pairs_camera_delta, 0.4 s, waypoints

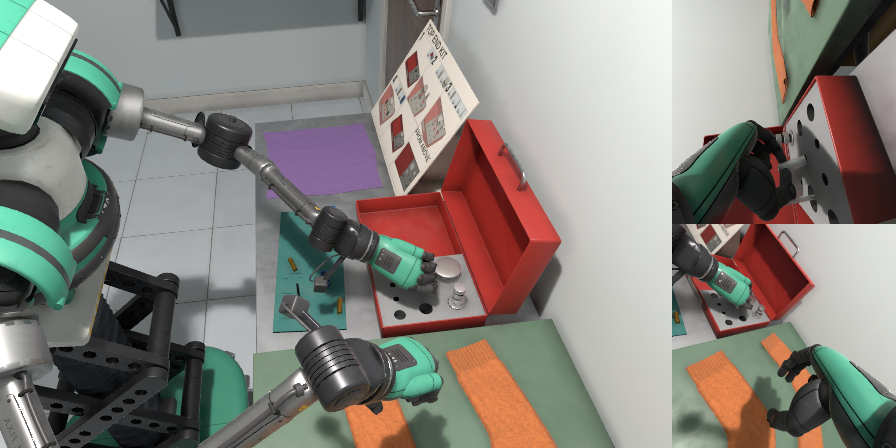R 78 222 687, 4 71 70, 81 -44 40, 45, tips 15 17 125, 24 77 126, 7 77 126, -10 41 66, -22 39 60. L 173 99 981, 68 15 72, -60 -47 65, 2, tips 18 -34 106, 19 -56 109, 7 -45 63, -10 -43 57, -22 -42 52. Base. Camera 836, -3 -71 -70

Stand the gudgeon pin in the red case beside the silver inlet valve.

R: grip=+1 thumb thumb_x=+0 thumb_y=+0 thumb_z=+0 index index_x=+0 index_y=+1 index_z=+0 middle middle_x=+0 middle_y=+0 middle_z=+0 ring ring_x=+0 ring_y=+0 ring_z=+0 little little_x=+0 little_y=+0 little_z=+0 | L: position x=-1 y=+5 z=+3 rotation rx=+2.6 ry=+0.4 rz=+0.2 grip=-2 thumb thumb_x=+0 thumb_y=-4 thumb_z=-2 index index_x=+1 index_y=+7 index_z=-3 middle middle_x=+0 middle_y=+0 middle_z=+0 ring ring_x=+0 ring_y=+0 ring_z=+0 little little_x=+0 little_y=+0 little_z=+0
